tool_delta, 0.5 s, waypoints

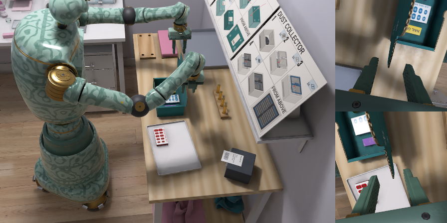R 144 1129 1150, -3 98 20, 99 1 12, 40. L 108 1128 1435, 2 98 -20, -99 0 -12, 41. Base. Camera 1348, 3 74 67, 100 -4 0

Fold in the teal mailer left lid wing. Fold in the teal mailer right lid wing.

R501501522500500500480 L499500523500501499479 B500500500
